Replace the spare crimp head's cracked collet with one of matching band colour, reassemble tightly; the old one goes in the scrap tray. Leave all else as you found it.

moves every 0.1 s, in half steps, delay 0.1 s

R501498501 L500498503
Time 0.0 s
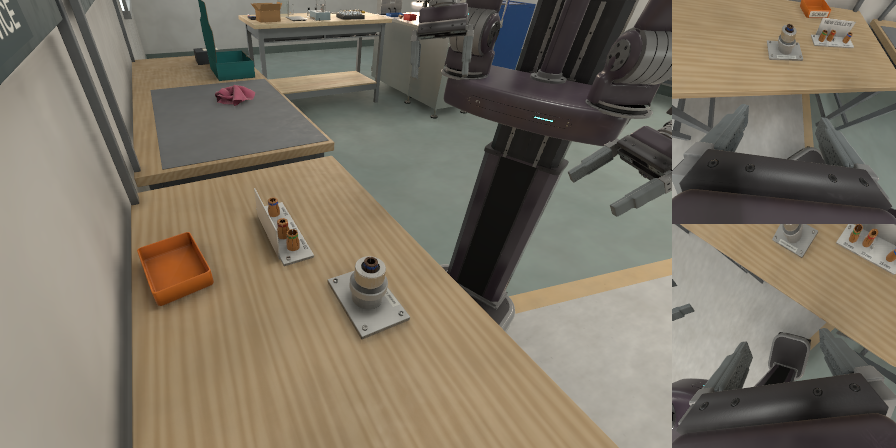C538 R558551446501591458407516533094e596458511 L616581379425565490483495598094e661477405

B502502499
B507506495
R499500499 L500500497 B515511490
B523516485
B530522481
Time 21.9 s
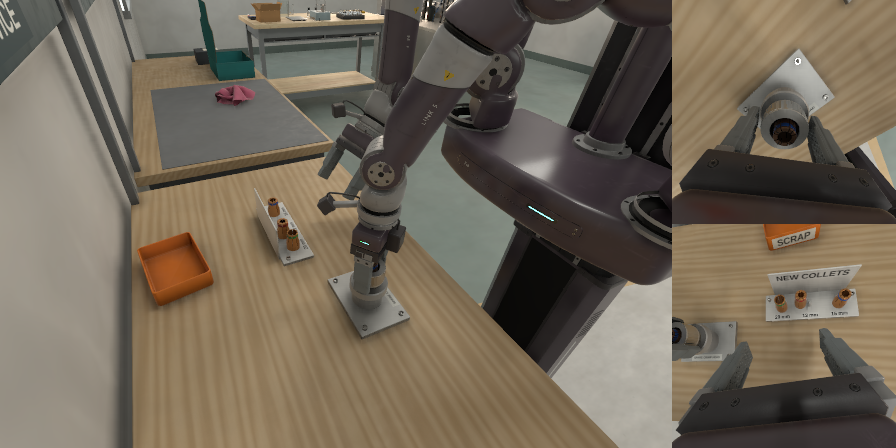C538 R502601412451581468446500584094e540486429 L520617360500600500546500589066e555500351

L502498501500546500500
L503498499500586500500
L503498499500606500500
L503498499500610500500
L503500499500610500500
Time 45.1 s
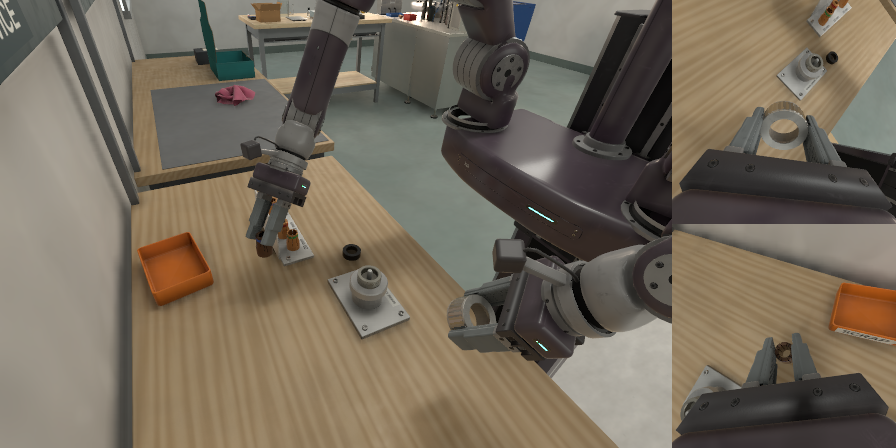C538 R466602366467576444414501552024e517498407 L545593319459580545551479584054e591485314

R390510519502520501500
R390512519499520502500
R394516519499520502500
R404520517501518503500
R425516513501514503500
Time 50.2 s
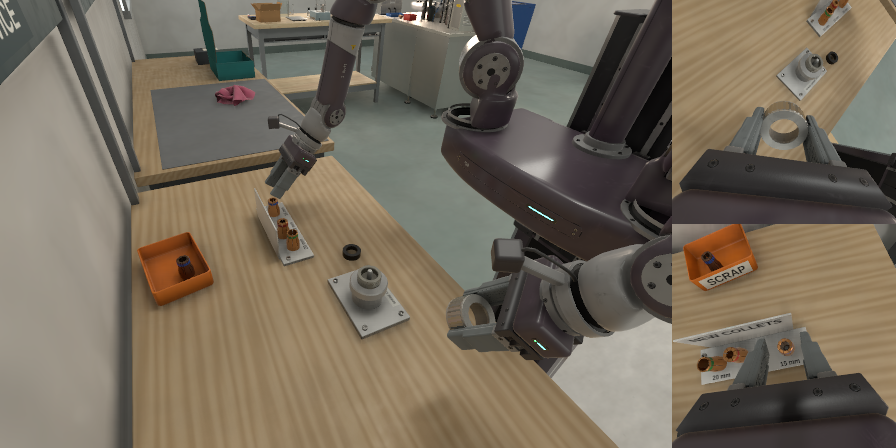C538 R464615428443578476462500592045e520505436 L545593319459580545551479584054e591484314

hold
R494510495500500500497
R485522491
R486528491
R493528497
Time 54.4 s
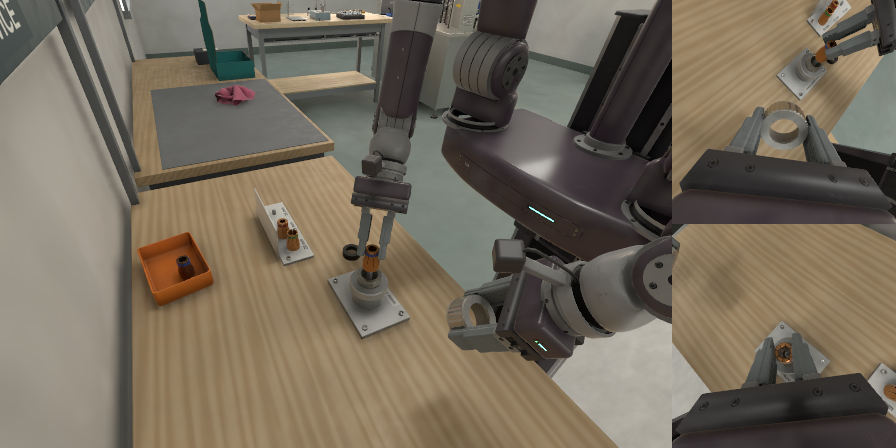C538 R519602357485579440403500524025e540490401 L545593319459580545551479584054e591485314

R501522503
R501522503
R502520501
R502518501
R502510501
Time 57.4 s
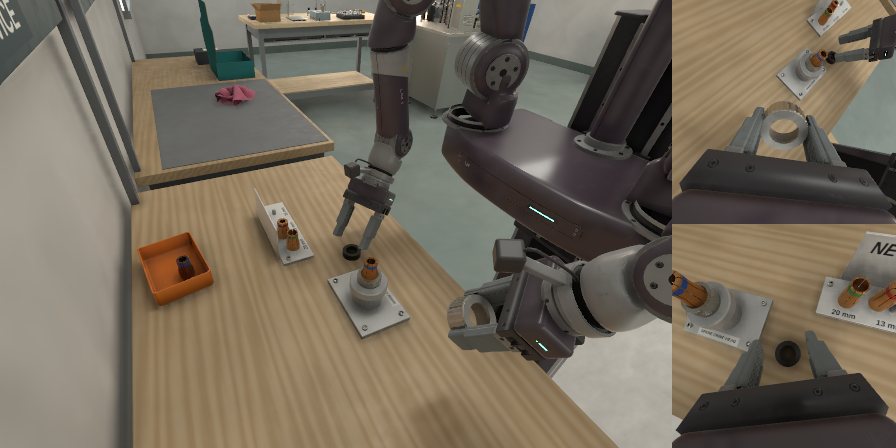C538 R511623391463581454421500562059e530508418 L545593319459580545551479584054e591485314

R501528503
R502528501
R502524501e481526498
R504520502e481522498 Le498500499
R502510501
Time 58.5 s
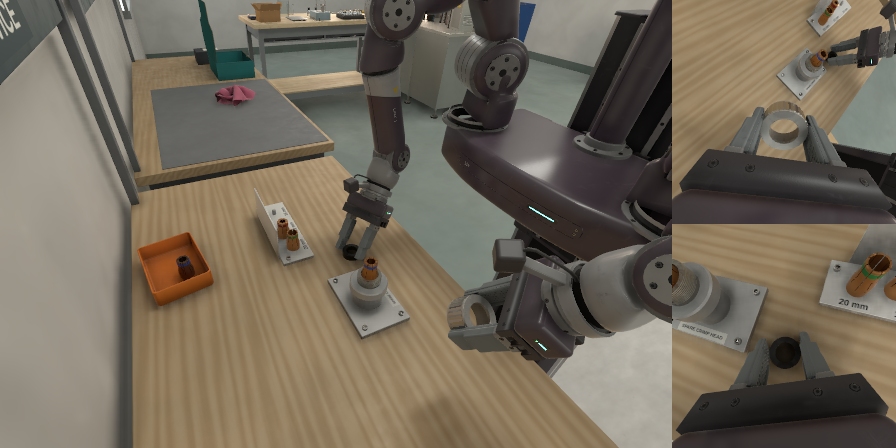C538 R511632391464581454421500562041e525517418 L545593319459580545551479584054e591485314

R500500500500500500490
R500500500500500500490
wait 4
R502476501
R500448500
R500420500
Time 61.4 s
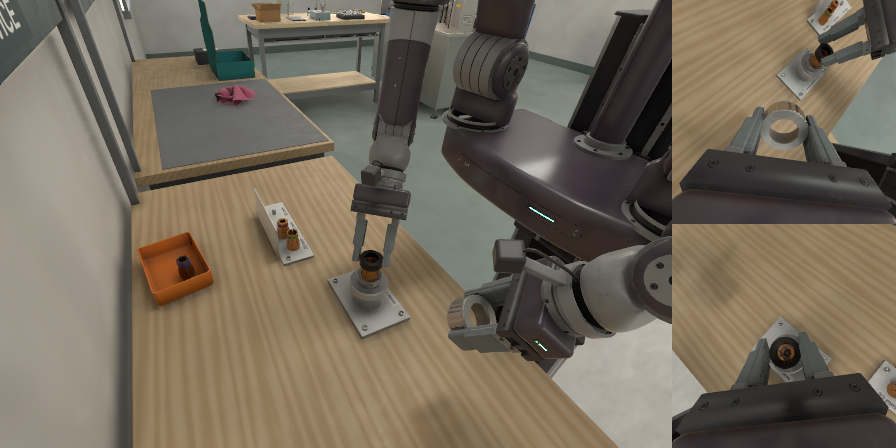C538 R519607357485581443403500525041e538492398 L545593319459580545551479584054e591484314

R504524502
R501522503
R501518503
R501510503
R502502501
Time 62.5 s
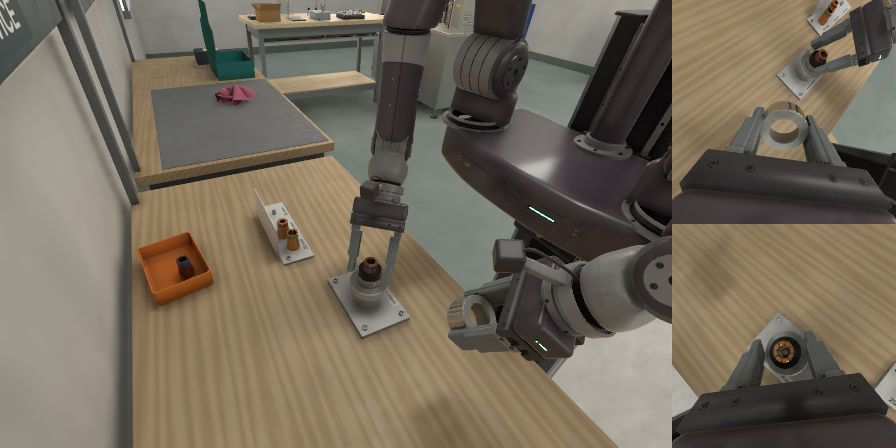C538 R519613357485581443403500525056e535498396 L545593319459580545551479584054e591485314

hold
hold
R499476511500502500500
R494452522500508500503 L500500504498500499500
R488438539500516500500e520442534 L492502518494500495500e500500504
R486438558500522500510 L481504535489500490500
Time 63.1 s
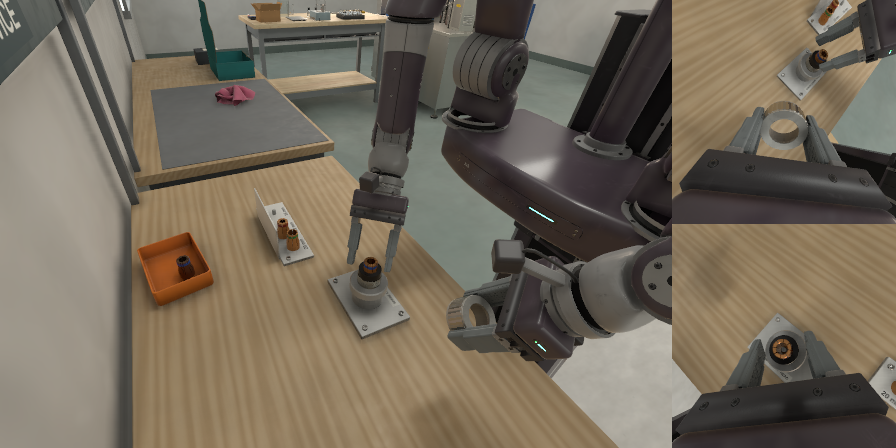C538 R518608359484581443404500528057e537494399 L545593319460580544551479584054e591484314

R480456577500528500500 L470506554483500485500
R474480589500534500508 L461508568480500482500
R473492596500538500500 L456510574476500480500
R473496596501540498508 L454512575476500480500
R475496592502538501500 L455508572476500480500
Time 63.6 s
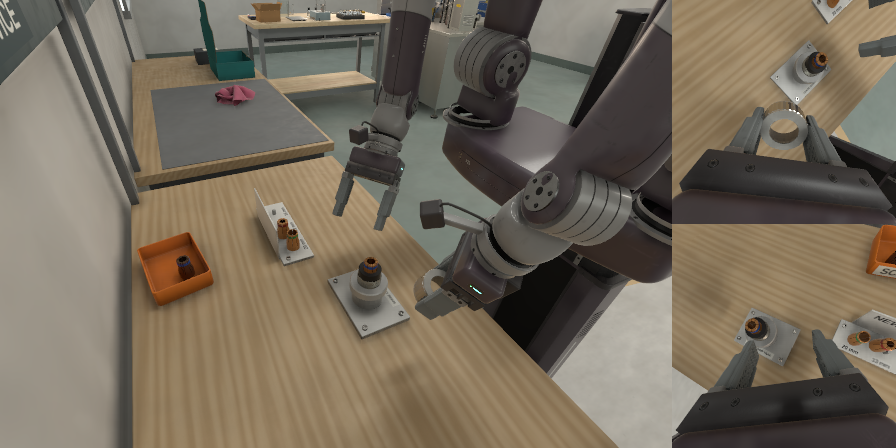C538 R512599380469580449415500552075e541484413 L536596334473592530548486586054e582481325

R476496588502534501507 L459506569479500479500
R478496580502532501500e485494542 L460508565482500483500e444492535
R482498571500528500500 L462508562483500485500
R485496566500526500504 L467506555483498485500
R488496554502522501500 L473512549484498486500
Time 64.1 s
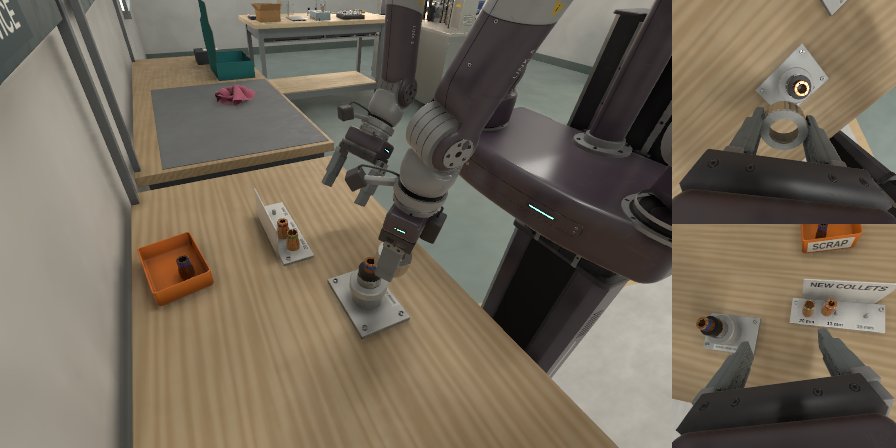C538 R506598402456581461434501575090e539483425 L525599352491599511547495588054e563480341

R492496540502518501500 L478518538485498489500
R496498522 L487524523492500494500
L496524509
L502516501500500500500
hold
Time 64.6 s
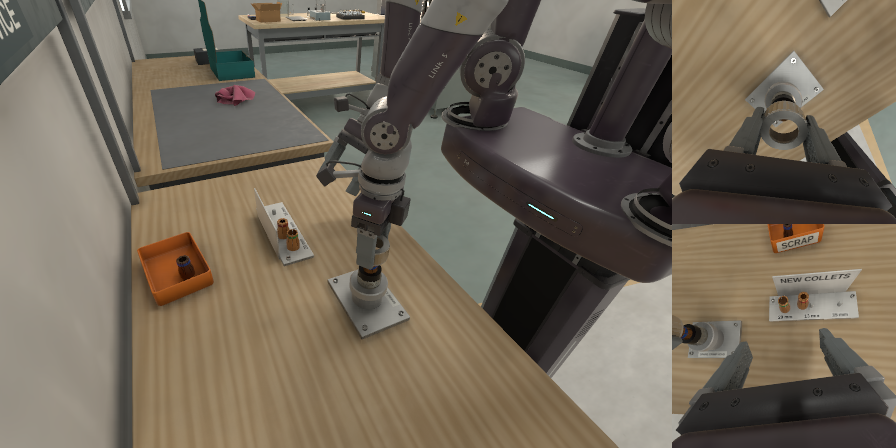C538 R504598411451581467444500583094e540483429 L520604361500600500547500588054e555487351

hold
hold
hold
hold
R504496497 L502498496
L503496495
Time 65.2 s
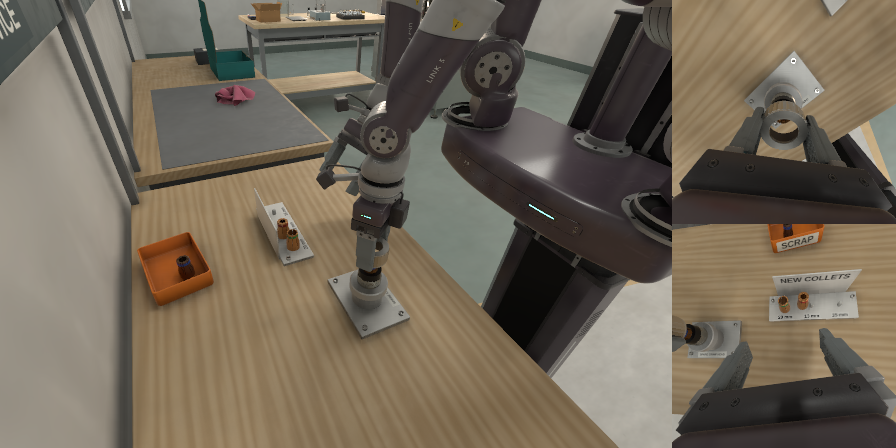C538 R504598411451581467444500583094e540483429 L520605361500600500547500588054e554488351

hold
hold
hold
L502514501
L502528501
L503534499
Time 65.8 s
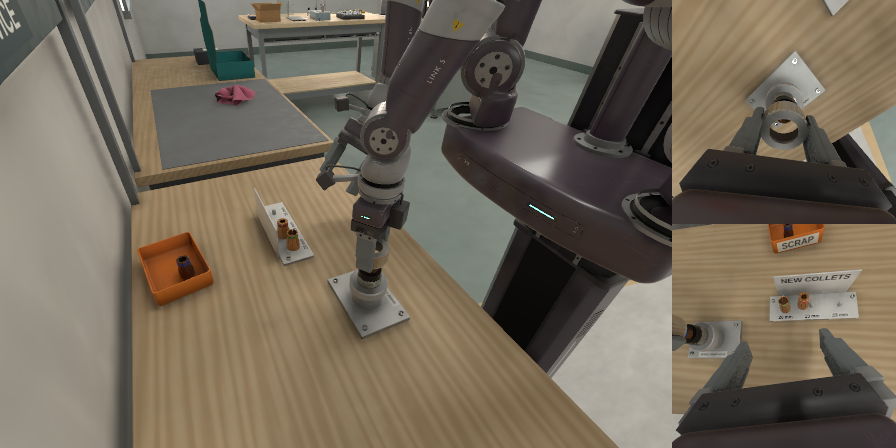C538 R504598411451581467444500583094e540483429 L520606361500600500547500589054e554489351

L503532499
L503528499
L503524499
L504520497
L503516499
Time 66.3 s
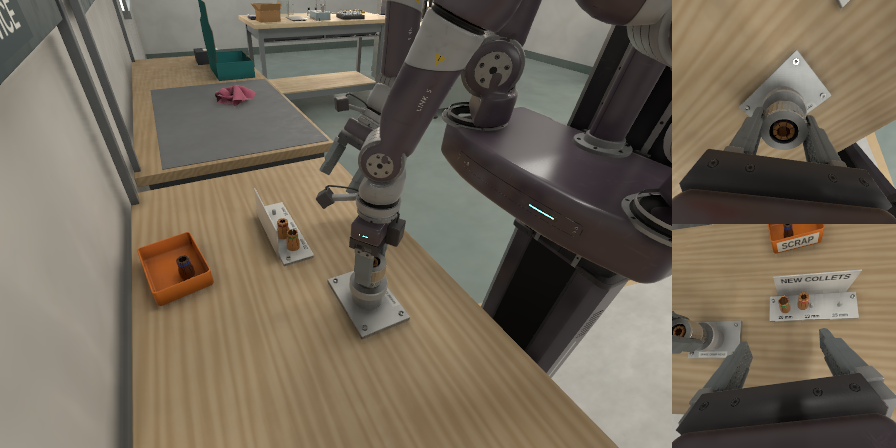C538 R504598411451581467444500583094e540483429 L520615361500600500547500589054e550495352

L503508499
hold
hold
L503504499500546500500
L503504499499592502500
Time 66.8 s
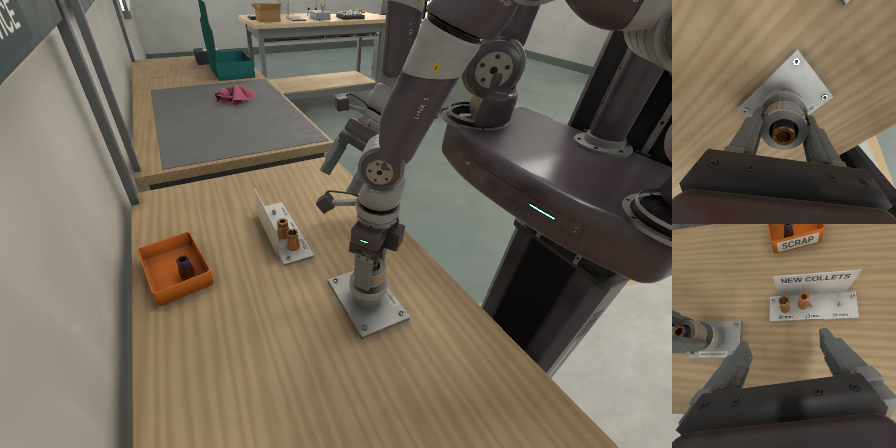C538 R504598411451581467444500583094e540483429 L520617361500600500547500588054e549497352

L503504499499610502500
L503504499499612502500
L503504499499612502500
L503504499499612502500
L503504499499612502500
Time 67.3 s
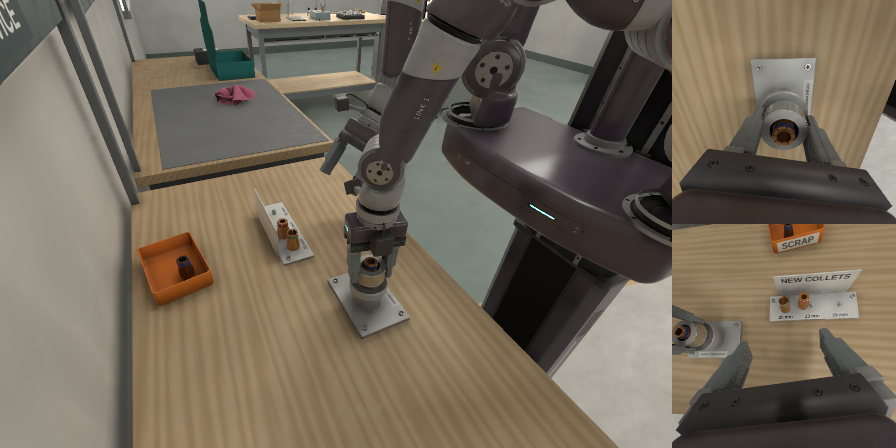C538 R504598411451581467444500583094e540483429 L520617361501600500599499513054e549497352

L501504498499612502500
L501504498499612502500
L501504498499614502500
L501504498499612502500
L501504498499612502500
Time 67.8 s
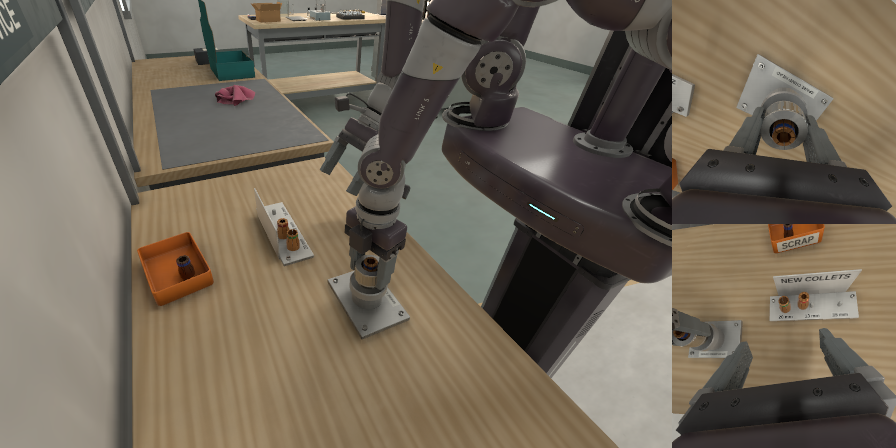C538 R504598411451581467444500583094e540483429 L520617361501600500561499420054e549497352

L501504498499612502500
L501504498499612502500
L501504498499612502500
L503504499500612500500
L503504499500612500500
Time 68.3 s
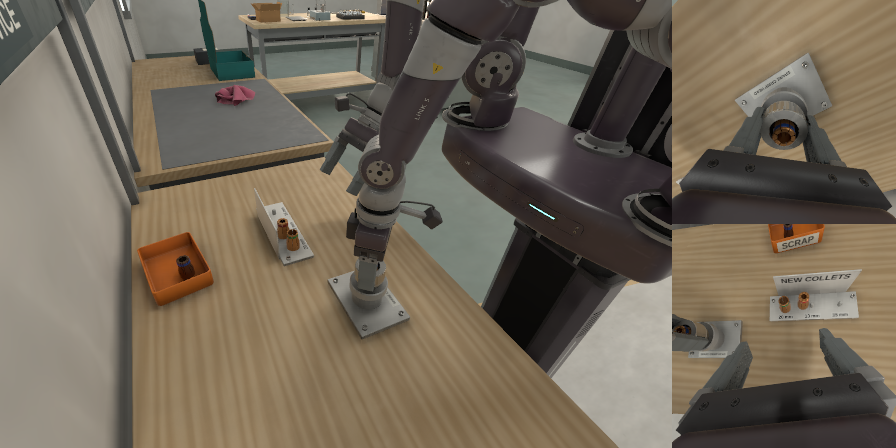C538 R504598411451581467444500583094e540483429 L520617361500600500462500408054e549497352

L503504499499612502500
L503504499499612502500
L503504499499612502500
L503504499499612502500
L503504499499612502500
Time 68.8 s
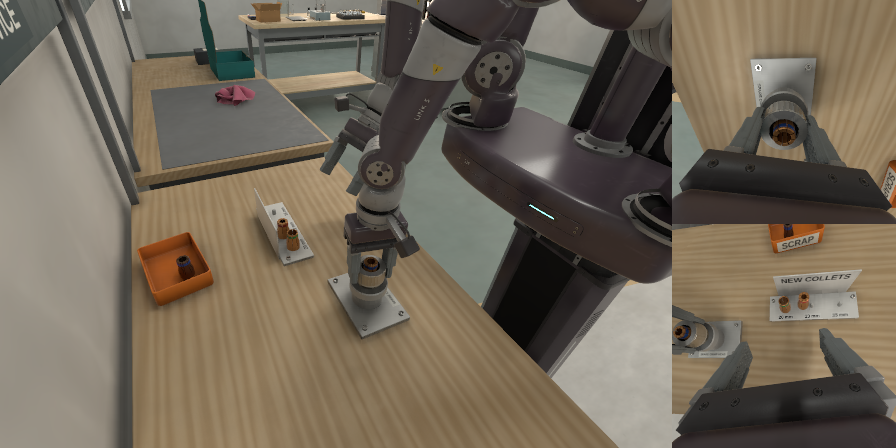C538 R504598411451581467444500583094e540483429 L520617361501600500401501487054e549497352

L503504499499612502500
L503504499499614502500
L503504499499614502500
L503504499499612502500
L503504499499612502500
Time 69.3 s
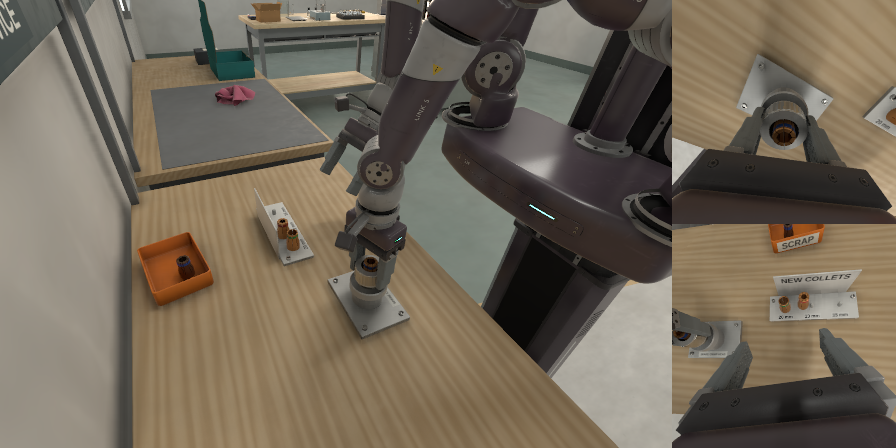C538 R504598411451581467444500583094e540483429 L520617361501600500439501579054e549497352

L503504499499604502500
L503504499499566502500
L503504499499524502500
hold
hold
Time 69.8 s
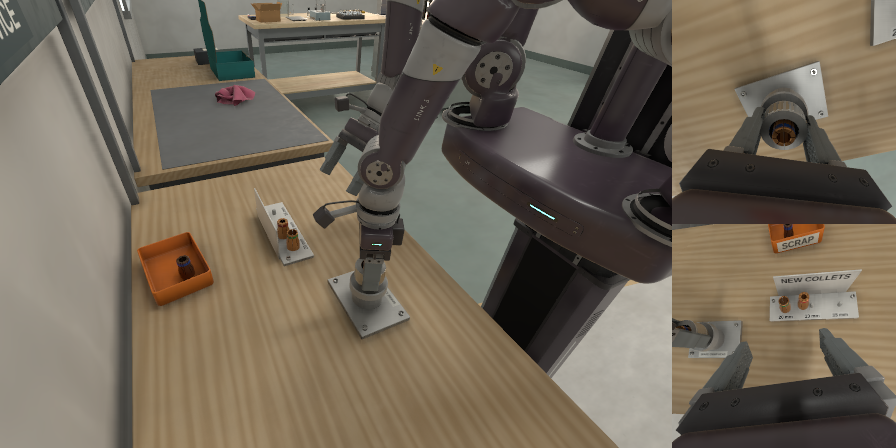C538 R504598411451581467444500583094e540483429 L520617361500600500505500600054e549497352

L503504499500500500512
hold
hold
hold
L503498499501476503500
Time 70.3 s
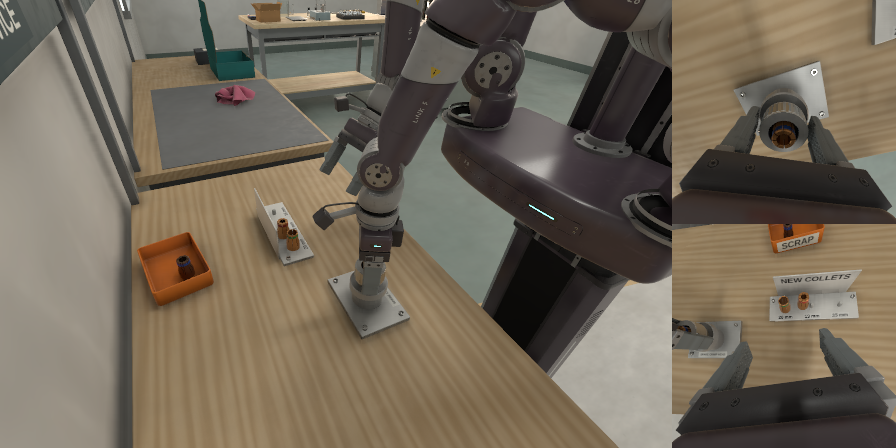C538 R504598411451581467444500583094e540483429 L520618361501600500505500600066e549498352

L503498499502434501500
L504498497500404500500
L504498497500394500500
L503498499500392500500
L503498499500392500500
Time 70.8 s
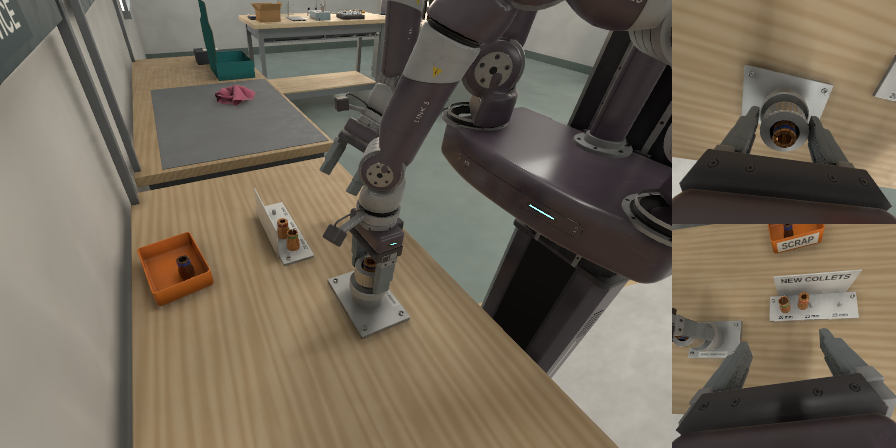C538 R504598411451581467444500583094e540483429 L520618360500600500446500584066e549498352

L503498499500392500500
L503498499502392501500
L503498499502392501500
L503498499500394500500
L500498500500394500500
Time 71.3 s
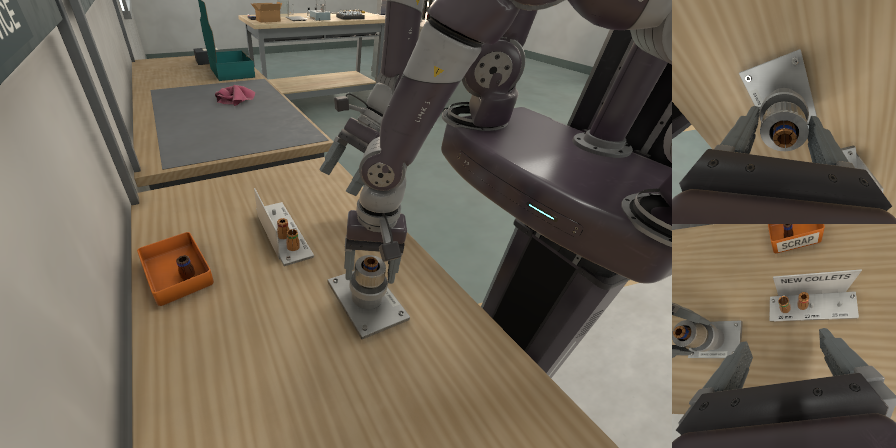C538 R504598411451581467444500583094e540483429 L520618360500600500400500497066e550497352

L503498499502392501500
L503498499502392501500
L503498499501394498500
L503498499501392498500
L503498499502392501500
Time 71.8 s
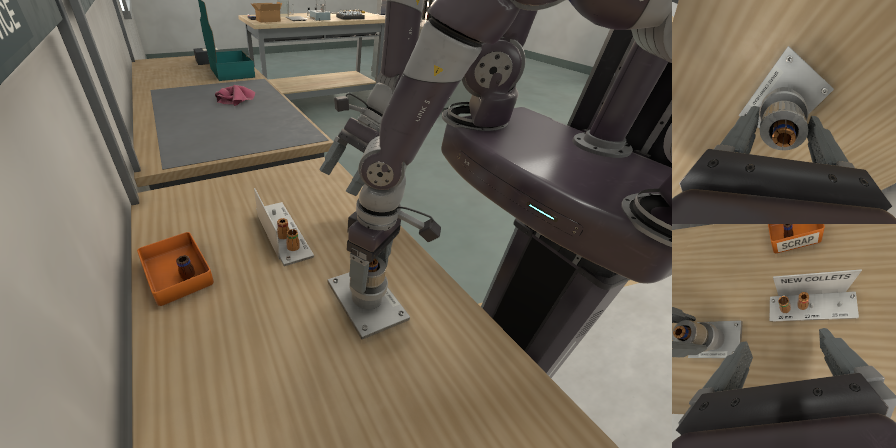C538 R504598411451581467444500583094e540483429 L520617361500600500449500414066e550498352

L503498499502392501500
L504498497500392500500
L503498499500392500500
L503498499502392501500
L503498499502394501500
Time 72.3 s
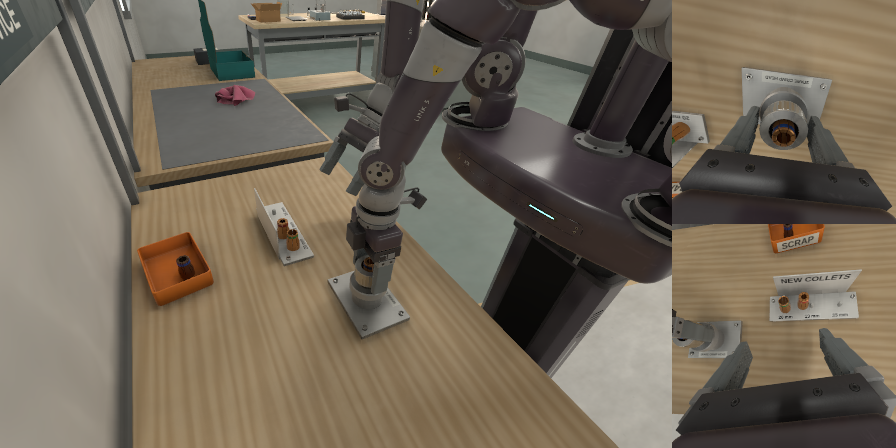C538 R504598411451581467444500583094e540483429 L520617361500600500547500412066e550498352

L503498499500394500500
L503498499500418500500
L503498499502460501500
L503498499502490501500
hold
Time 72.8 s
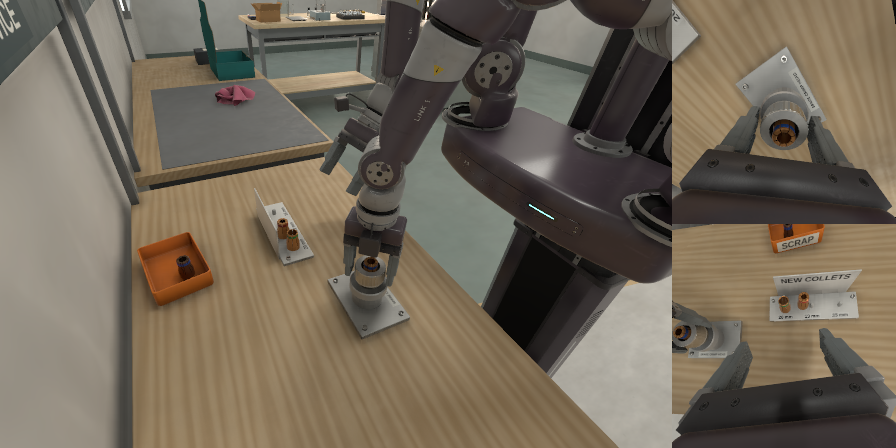C538 R504598411451581467444500583094e540483429 L520617361500600500595500470066e550497352

L503498499500500500460
L503498499500500500460
L503498499500500500460
L503498499500500500490
L503498499500524500490
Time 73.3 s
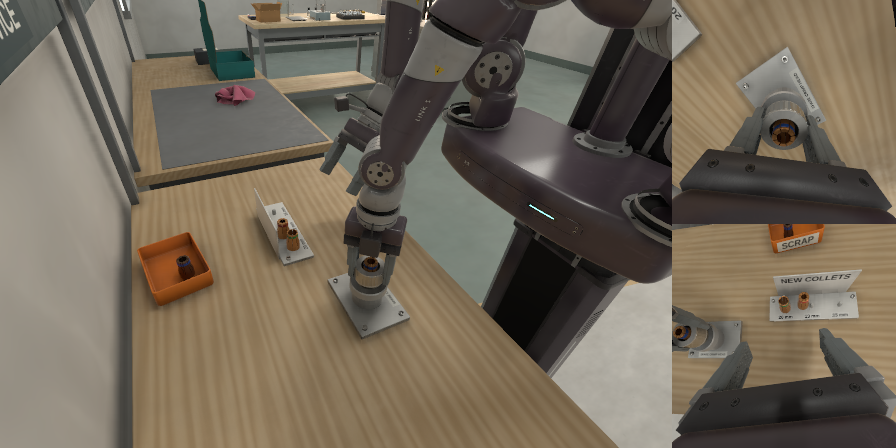C538 R504598411451581467444500583094e540483429 L520617361500600500596500471054e550497352

L503498499500568500490
L503498499500598500500
L503498499500606500500
L503498499499608502500
L503498499499608502500
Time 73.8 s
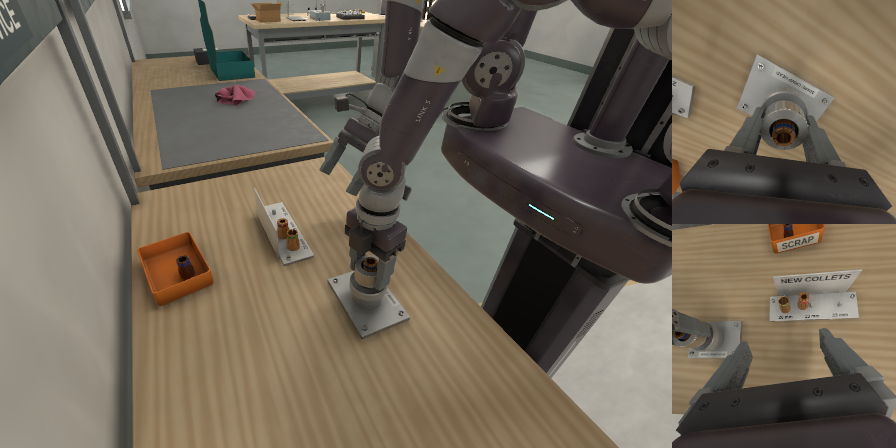C538 R504598411451581467444500583094e540483429 L520617361500600500560500420054e550498352

L503498499497608501500
L503498499499608502500
L503498499499608502500
L503498499499608502500
L503498499499608502500
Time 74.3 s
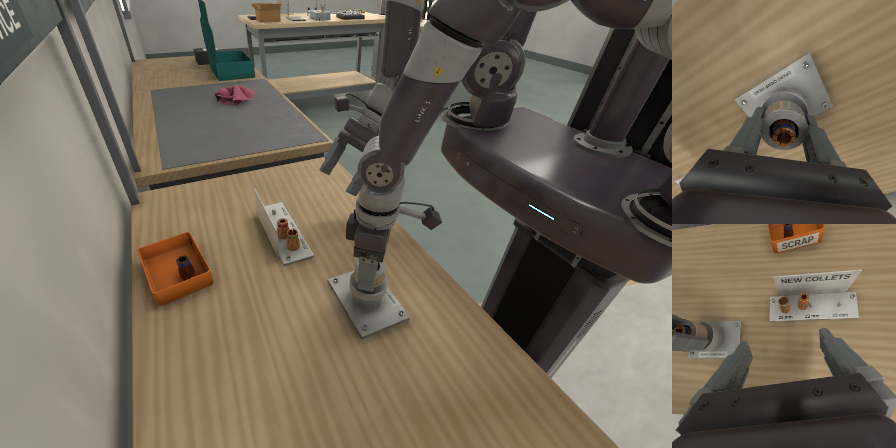C538 R504598411451581467444500583094e540483429 L520617361501600501463501407054e550498352

L503498499499606502500
L503498499499608502500
L503498499498608504500
L501498498498608504500
L501498498501608503500
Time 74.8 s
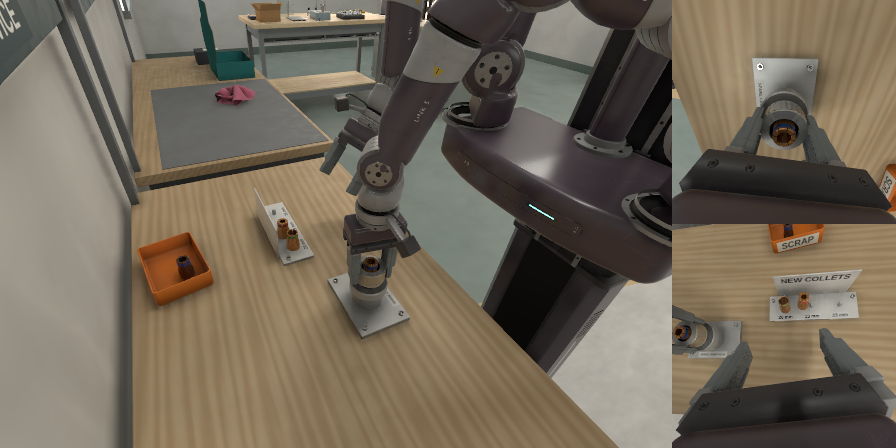C538 R504598411451581467444500583094e540483429 L520617361501600500402501483054e550498352

L501498498501608503500
L501498498501606503500
L501498498501606503500
L501498498501608503500
L501498498501608503500
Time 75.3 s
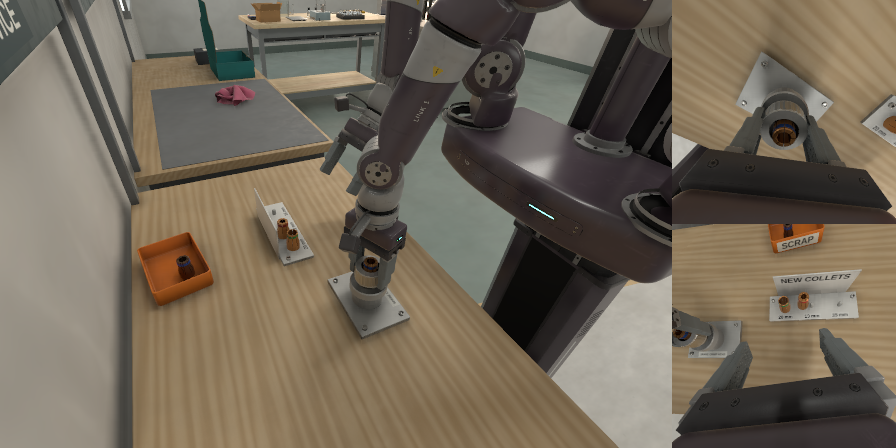C538 R504598411451581467444500583094e540483429 L520617361501600499433501574054e550498352

L501498498501606503500
L501498498501584503500
L501498498502540501500
L503498499502510501500
hold
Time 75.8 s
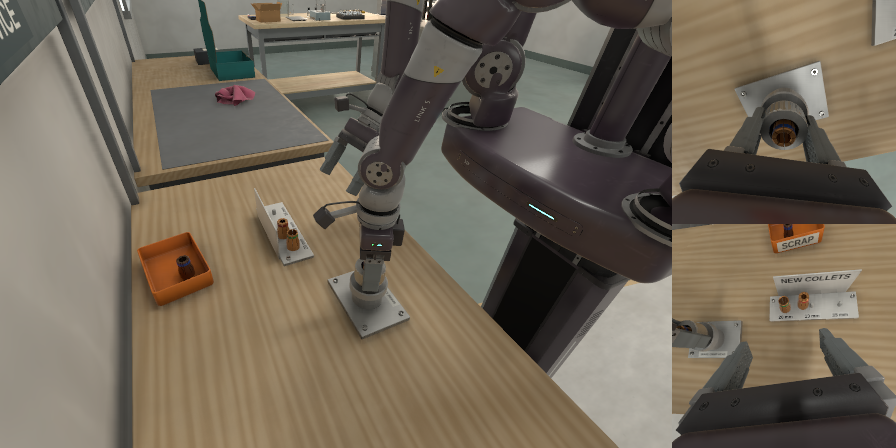C538 R504598411451581467444500583094e540483429 L520618361500600499505501600054e550498352

hold
L503498499502500501512
hold
hold
hold
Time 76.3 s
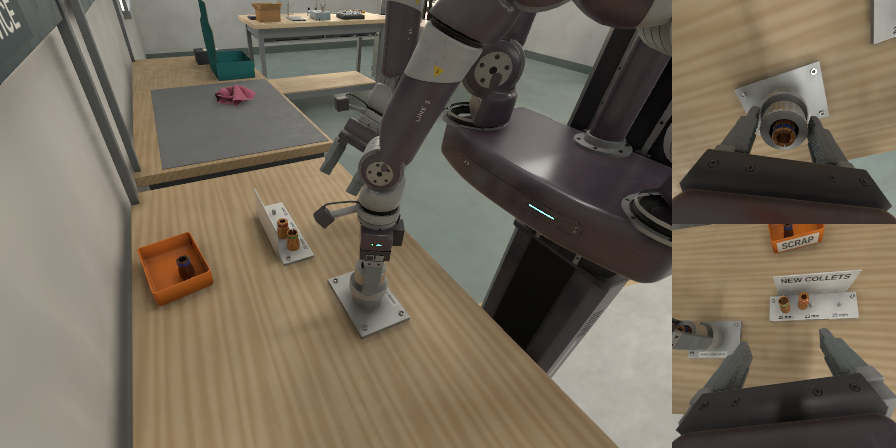C538 R504598411451581467444500583094e540483429 L520617361500600500506500600066e550498352

L503500499500474500500
L503500499500432500500
L503498499500402500500
L503498499502394501500
L503498499502392501500
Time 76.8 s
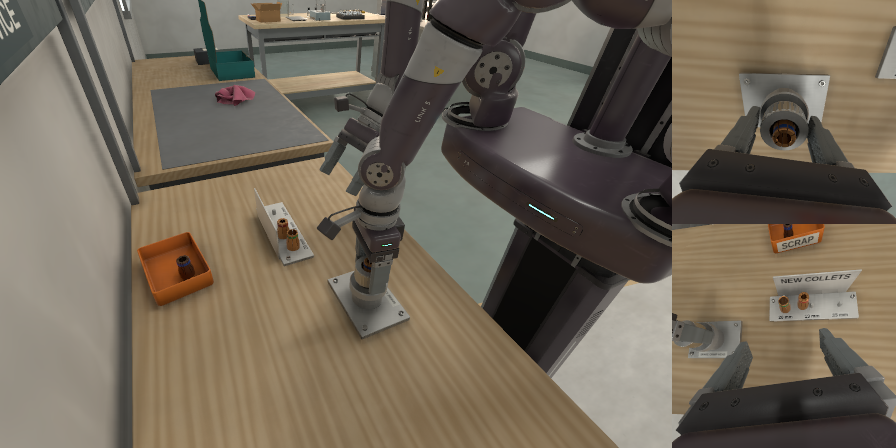C538 R504598411451581467444500583094e540483429 L520618360500600500463500593066e550498352

L503498499500392500500
L503498499500394500500
L503498499500394500500
L503498499502392501500
L503498499502392501500
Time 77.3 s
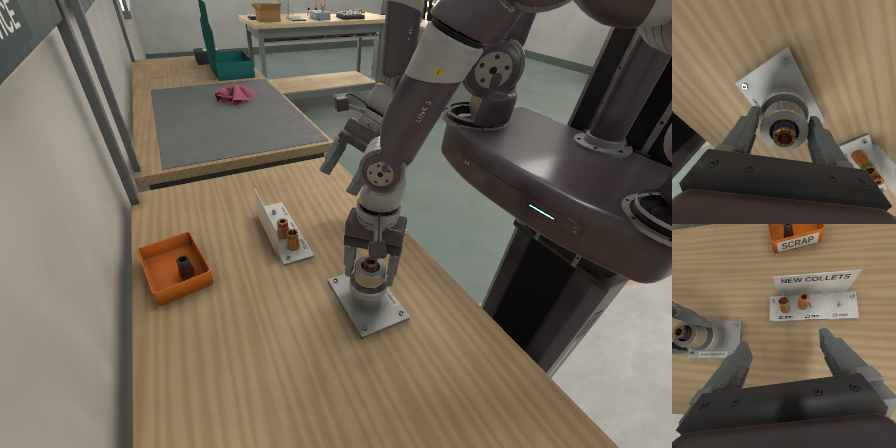C538 R504598411451581467444500583094e540483429 L520618360500600500402500518066e551498352

L503498499501392498500
L501498498501392498500
L501500498500394500500
L503500499502394501500
L503498499502392501500
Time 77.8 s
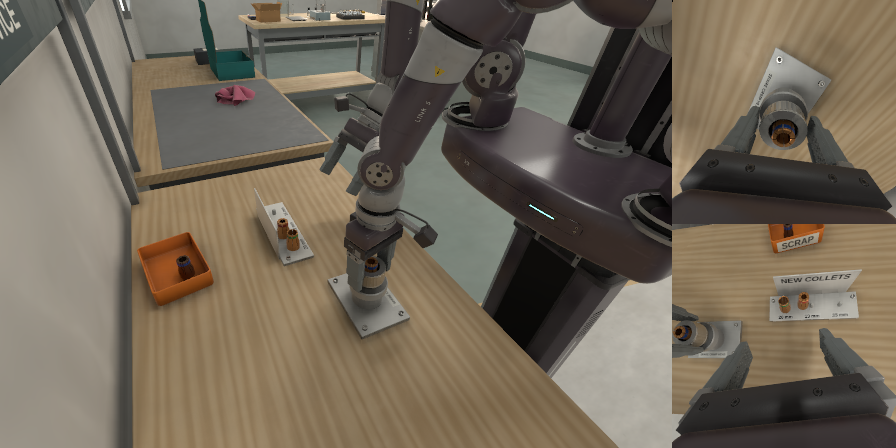C538 R504598411451581467444500583094e540483429 L520618360500600500433500426066e551498352

L503496499500392500500
L503498499500392500500
L502498501502392501500
L503498499502394501500
L503498499500394500500
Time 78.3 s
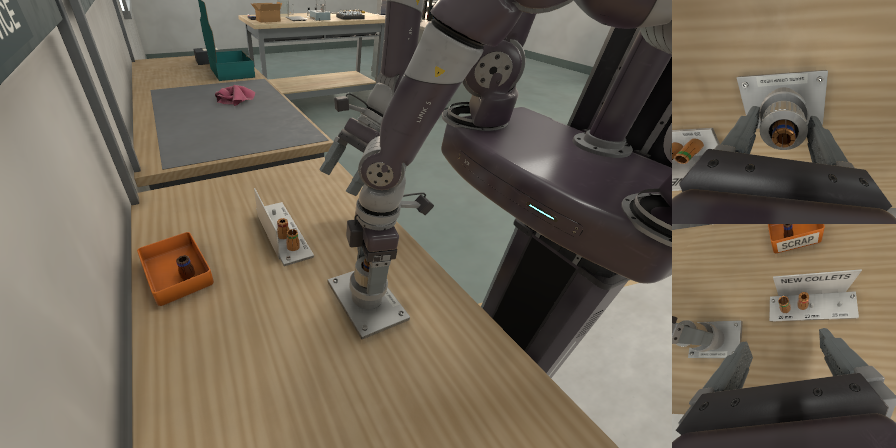C538 R504598411451581467444500583094e540483429 L520617361500600500528500404066e551498352

L503500499500392500500
L503500499502392501500
L503498499502416501500
L503498499500460500500
L503498499500490500500
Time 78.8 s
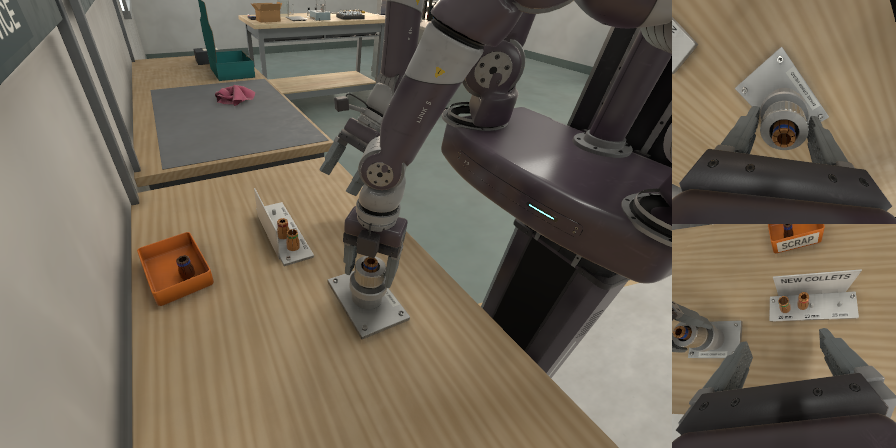C538 R504598411451581467444500583094e540483429 L520618361500600500594500466066e551498352

hold
L503498499500502500460
L503498499500500500460
L503498499500500500460
L503498499500500500490
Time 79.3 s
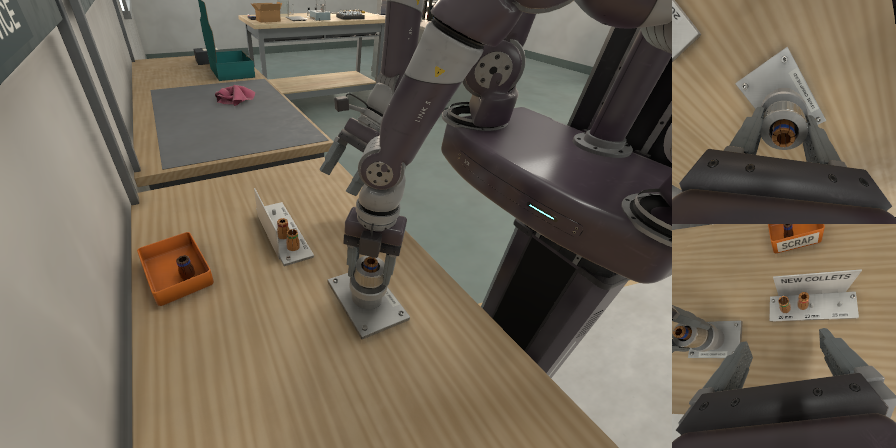C538 R504598411451581467444500583094e540483429 L520617361500600500596500471054e551498352

L503498499500526500490
L503498499500568500490
L503500499500598500500
L503500499500606500500
L503500499500606500500
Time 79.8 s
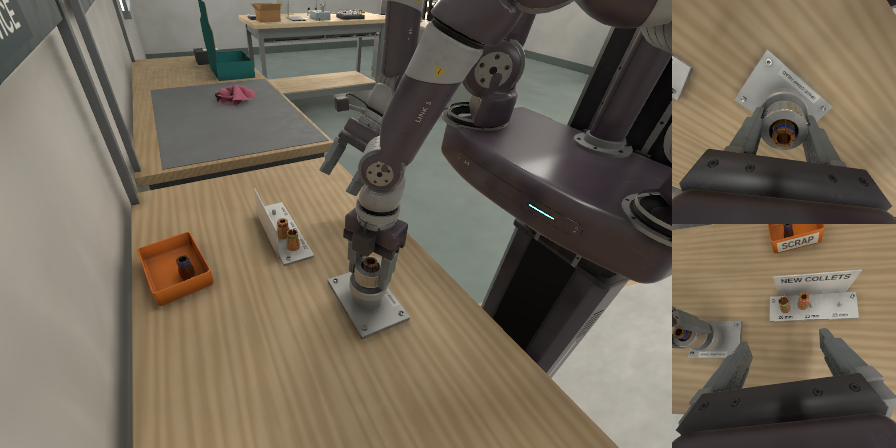C538 R504598411451581467444500583094e540483429 L520618361500600500574500433054e551498352

L503500499500608500500
L503500499499608502500
L503500499499608502500
L503500499499608502500
L503500499499608502500
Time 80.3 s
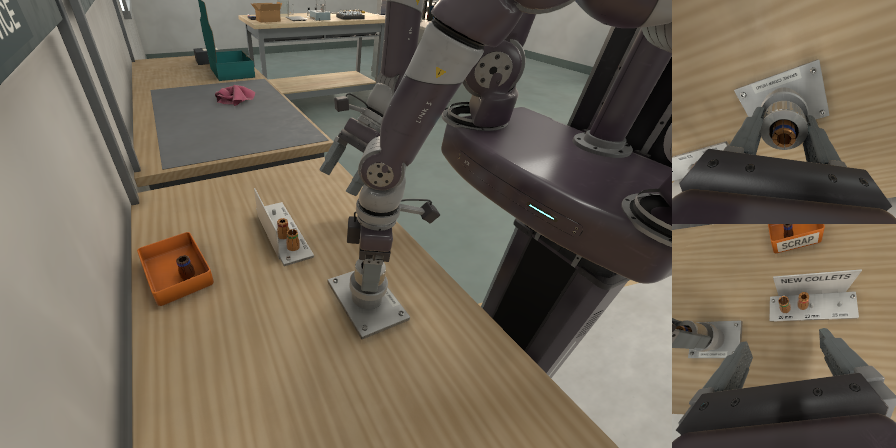C538 R504598411451581467444500583094e540483429 L520618361500600500482500402054e551498352

L503500499499608502500
L503500499499606502500
L503500499499606502500
L503500499499608502500
L503500499499608502500
